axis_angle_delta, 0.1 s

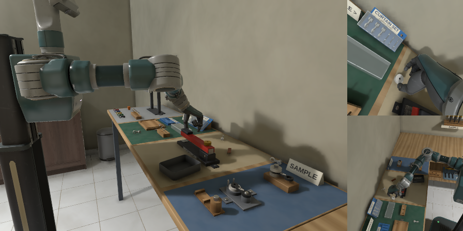R 590 143 38, 1 0 -100, 98 21 1, 26, tips 15 18 125, 15 75 125, 7 43 74, -10 40 66, -21 39 60. Camera 311 -812 358, 18 95 -24, 98 -19 -1

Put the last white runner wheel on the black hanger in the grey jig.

position: 0.0 0.0 -0.4; rotation: 0.12 -0.97 0.21 0.1; gripper: 2.6; thumb: 0.0 0.0 0.0; index: 0.0 0.0 0.0; middle: 0.0 -0.1 -0.1; ring: 0.0 0.0 0.0; little: 0.0 0.0 0.0
